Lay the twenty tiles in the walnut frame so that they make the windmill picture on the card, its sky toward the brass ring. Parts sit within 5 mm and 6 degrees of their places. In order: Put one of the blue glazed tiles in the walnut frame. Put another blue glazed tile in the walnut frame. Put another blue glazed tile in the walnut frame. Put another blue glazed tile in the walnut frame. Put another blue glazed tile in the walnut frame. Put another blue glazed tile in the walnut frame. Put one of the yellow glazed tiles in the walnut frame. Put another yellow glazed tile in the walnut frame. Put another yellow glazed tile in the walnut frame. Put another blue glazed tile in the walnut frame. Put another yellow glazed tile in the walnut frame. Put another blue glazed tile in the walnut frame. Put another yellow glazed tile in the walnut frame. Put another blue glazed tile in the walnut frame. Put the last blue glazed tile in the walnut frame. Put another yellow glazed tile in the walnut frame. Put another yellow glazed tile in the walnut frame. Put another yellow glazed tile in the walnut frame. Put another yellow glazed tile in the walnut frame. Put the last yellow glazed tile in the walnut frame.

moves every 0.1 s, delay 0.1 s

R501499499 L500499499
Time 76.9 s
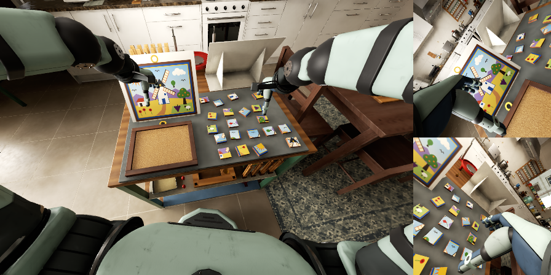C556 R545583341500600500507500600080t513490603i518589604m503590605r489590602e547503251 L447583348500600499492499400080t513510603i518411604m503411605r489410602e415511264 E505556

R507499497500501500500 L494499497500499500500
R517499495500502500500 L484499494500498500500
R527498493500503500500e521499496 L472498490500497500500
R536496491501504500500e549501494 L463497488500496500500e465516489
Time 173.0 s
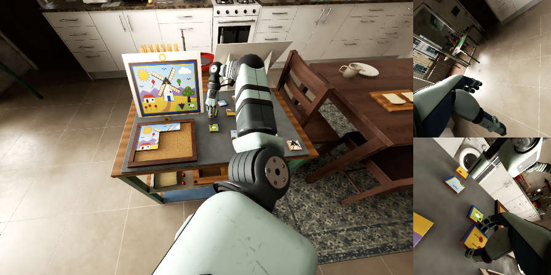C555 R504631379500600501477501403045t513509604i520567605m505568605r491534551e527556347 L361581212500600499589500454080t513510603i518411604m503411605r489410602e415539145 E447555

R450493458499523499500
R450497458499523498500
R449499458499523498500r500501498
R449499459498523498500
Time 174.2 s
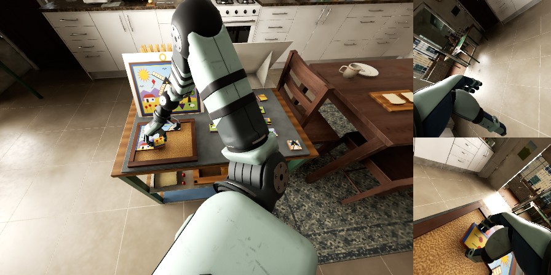C555 R441628329504600491405501467045t513509604i520567605m506568605r491536547e492525319 L361581212500600499589499454080t513510603i518411604m503411605r489410602e415539145 E447555

R475507480500512501500
R484508487500508500500
R493506494
R499503498
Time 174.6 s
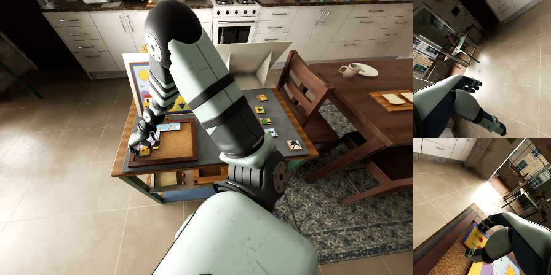C555 R429631319502600490401501486045t513509604i520567605m506568605r491536547e484525312 L361581212500600499589499454080t513510603i518411604m503411605r489410602e415539145 E447555

R501501500500500501500
hold
hold
hold
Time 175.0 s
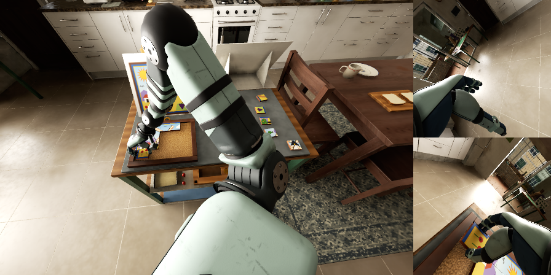C555 R428632319502600490401500487045t513509604i520567605m506568605r491536547e483526312 L361581212500600499589499454080t513510603i518411604m503411605r489410602e415539145 E447555

hold
hold
R503500502
hold
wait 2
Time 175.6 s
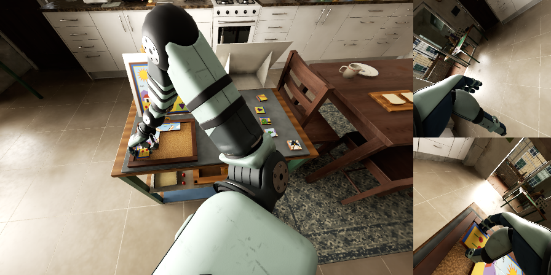C555 R429632319502600490401500487045t513509604i520567605m506568605r491536547e483526312 L361581212500600499589499454080t513510603i518411604m503411605r489410602e415539145 E447555

R500504501500502501500
R498508502500503502500
R499507504
R500504505501501501500
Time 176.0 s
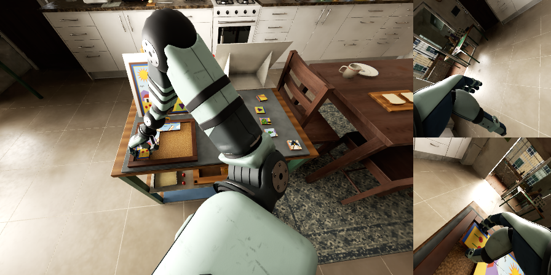C555 R428635320500600490401499490045t513509604i520567605m506568605r491536547e483527313 L361581212500600499589499454080t513510603i518411604m503411605r489410602e415539145 E447555

R501504503505500501500
R501505501510500501500t501510499i499495499m500495499
R501504501t500504500i499498500m500498500
R500501502503500501500t499500500i499500500m500501500
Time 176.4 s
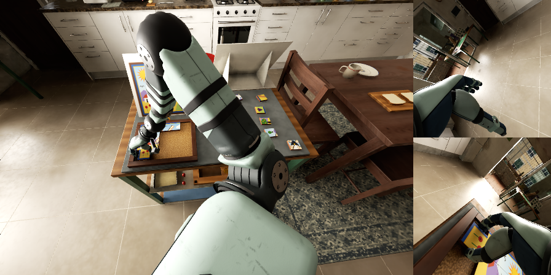C555 R427637320499600498401499489045t514509604i521567605m506568605r491536547e481528312 L361581212500600499589500454080t513510603i518411604m503411605r489410602e415539146 E447555

R502498502500500507500t499500500i500501500
R502495500500499514500t499500500i500501500m500501500
R497495499499499513500t499499500i500501500m500501500
R491496499499499509500t499497500i500503500m500503500
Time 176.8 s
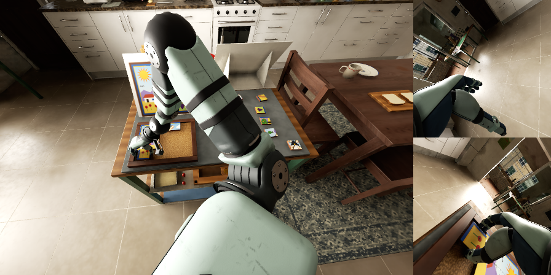C555 R427636320487599499402487489049t514507604i520569605m506569605r491536547e483528314 L361581213500600499589499454080t513510603i518411604m503411605r489410602e415538145 E447555

R489498498t500496500i500505500m500505500
R491499498500500502500m500504500
hold
hold
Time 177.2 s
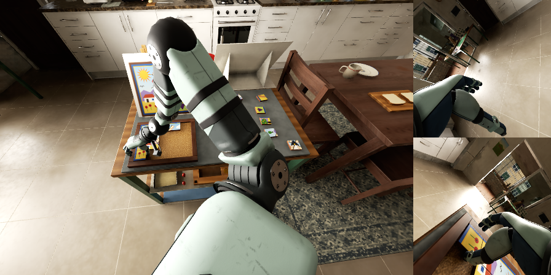C555 R423635320481598498403481488057t513504604i520573605m506573605r491536547e483531317 L361581212500600499589499454080t513510603i518411604m503411605r489410602e415539145 E447555

R501499500
hold
R501499500t500499500i500502500m499502500r500499502
R504497500t499498500i500503500m499503500r500499504
R508493503500501500500r500498505
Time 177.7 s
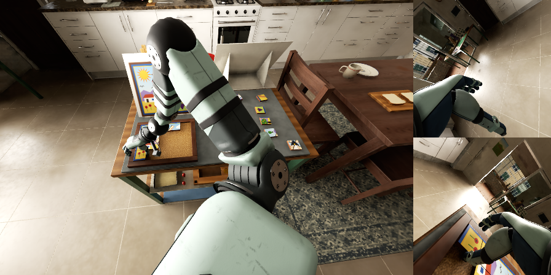C555 R422635320481598498403481488058t513503604i520574605m506574605r491535547e482531317 L361581212500600499589499454080t513510603i518411604m503411605r489410602e415539145 E447555

R516487514500506500500r500499505
R524484527500512500500r500500504
R532486539500518500500t500501500r500500503
R538492546499521500500
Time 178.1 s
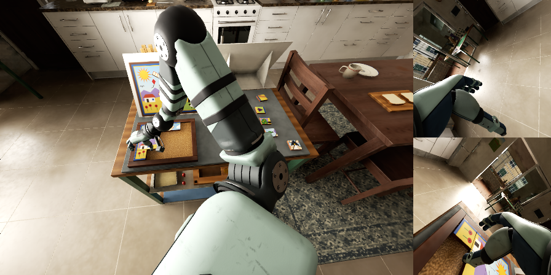C555 R428630326481598500402481497062t513501604i520576605m505576605r491534553e488526317 L361581212500600499589499454080t513510603i518411604m503411605r489410602e415539145 E447555

R543496548499523500500
R544499547500525499500
R546500545500526499500
R548500543500526499500
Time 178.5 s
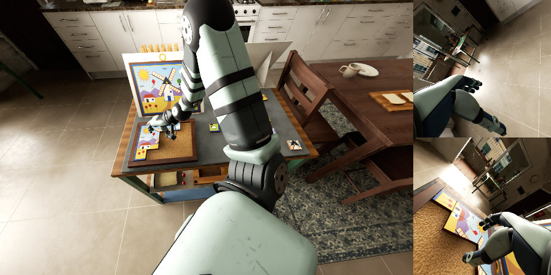C555 R445628346482598505406481529061t513502604i520576605m505576605r491534555e499523321 L361581212500600499589499454080t513510603i518411604m503411605r489410602e415539145 E447555

R550500541500527499500
R552500539499529498500
R553500536498530498500
R556500533498530497500
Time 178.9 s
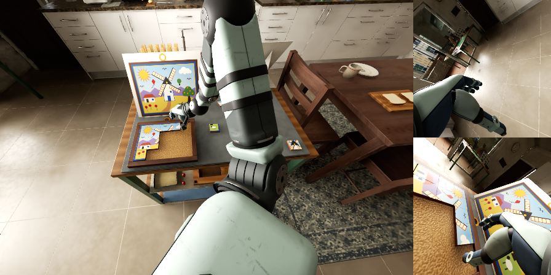C555 R465628363487599511425483564061t513502604i520576605m505576605r491534555e507521323 L361581212500600499589499454080t513510603i518411604m503411605r489410602e415539145 E447555

R558500529498531497500
R559500525497532498500
R562500520496533498500
R563500515496533498500
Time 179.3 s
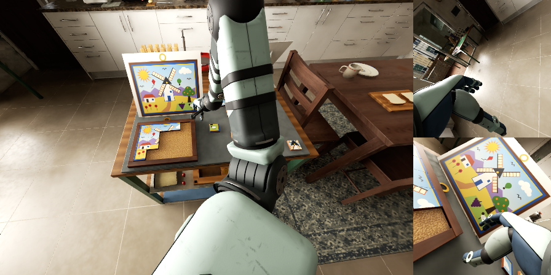C555 R490628376495599511460488591061t513502604i520576605m505576605r491534555e509519322 L361581212500600499589499454080t513510603i518411604m503411605r489410602e415539145 E447555

R564500509496533499500
R565500503496534499500
R565500497496534500500
R565500492497533500500
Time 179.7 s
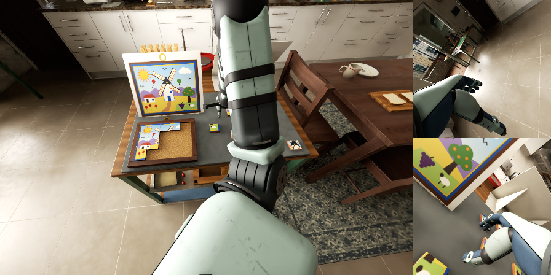C555 R516628381500600506507494600061t513502604i520576605m505576605r491534555e510519322 L361581212500600499589499454080t513510603i518411604m503411605r489410602e415539145 E447555

R564500486497532501500
R563500482497532501500
R561501477498531500500
R559501473498529500500
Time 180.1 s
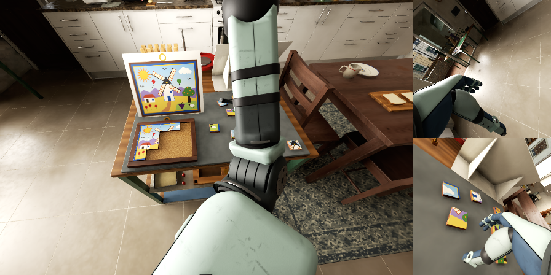C555 R543628376500600501552499585061t513502604i520576605m505576605r491534555e515519324 L361581212500600499589499454080t513510603i518411604m503411605r489410602e415539145 E447555

R558500470499528500500
R556500468499527500500
R555501464499527500500e510506508
R553500462500526500500e511507508
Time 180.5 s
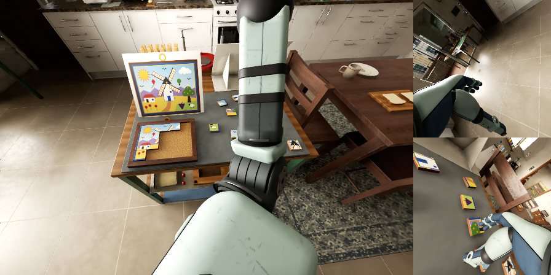C555 R568628364500600500582500557061t513502604i520576605m505576605r491534555e522520325 L361581212500600499589499454080t513510603i518411604m503411605r489410602e415539145 E447555

R551500460500525499500e513508508
R549501459500524500500e513511510
R542502463499520500500
R535502468499516500500
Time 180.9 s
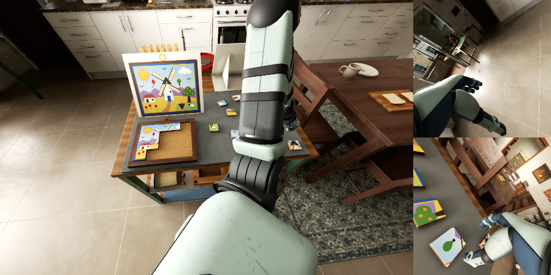C555 R589628348499600500597500524061t513502604i520576605m505576605r491534555e527523329 L361581213500600499589499454080t513510603i518411604m503411605r489410602e415539145 E447555

R524502478500511499500
R516502485500507499500
R508502491500504500500
R504501495500502500500
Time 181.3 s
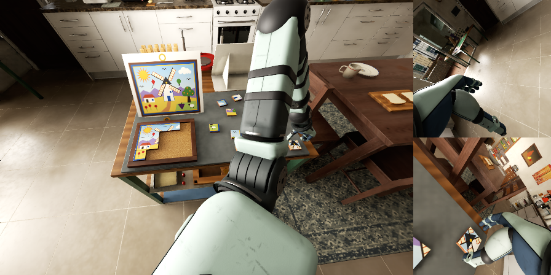C555 R600629338500600500600500506061t513502604i520576605m505576605r491534555e533526331 L361581213500600499589500454080t513510603i518411604m503411605r489410602e414539145 E447555

hold
hold
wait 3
R499500499
hold
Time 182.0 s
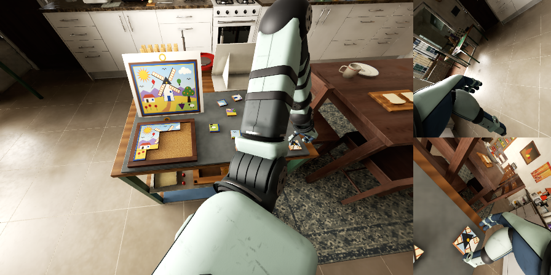C555 R601630337500600500600500504061t513502604i520576605m505576605r491534555e534526331 L361581213500600499589499454080t513510603i518411604m503411605r489410602e415539145 E447555

hold
hold
R501509499
R501519498500501500500t500502500i500498500m500498500
